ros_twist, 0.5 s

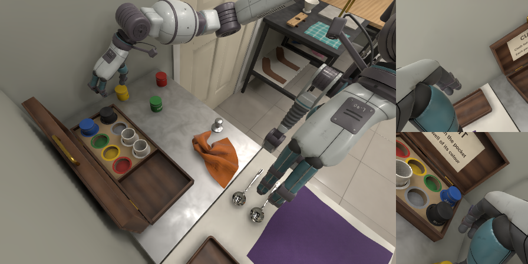R 704 -656 106, 0 -27 -96, 100 1 0, 60, tips 22 18 153, 30 98 155, 5 99 155. L 682 -28 343, 0 0 -100, -100 0 0, 119, tips 22 14 152, 30 -130 154, 6 -130 154. Base. Camera 931 -65 674, -45 -32 -83, -68 73 8

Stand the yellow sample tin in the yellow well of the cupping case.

right_twist: {linear: {x: -0.050, y: -0.020, z: -0.036}, angular: {x: -0.07, y: -0.01, z: -0.01}}
right_gripper: {position: 0.060}
right_thumb: {thumb_x: 0.000, thumb_y: 0.000, thumb_z: 0.000}
right_index: {index_x: 0.000, index_y: 0.000, index_z: 0.000}
right_middle: {middle_x: 0.002, middle_y: -0.002, middle_z: 0.000}
left_twist: {linear: {x: 0.000, y: 0.000, z: 0.000}, angular: {x: 0.00, y: 0.00, z: 0.00}}
left_gripper: {position: 0.119}
left_thumb: {thumb_x: 0.000, thumb_y: 0.000, thumb_z: 0.000}
left_index: {index_x: 0.000, index_y: 0.000, index_z: 0.000}
left_middle: {middle_x: 0.000, middle_y: 0.000, middle_z: 0.000}
cmd_vel: {linear: {x: 0.000, y: 0.000}, angular: {z: 0.000}}
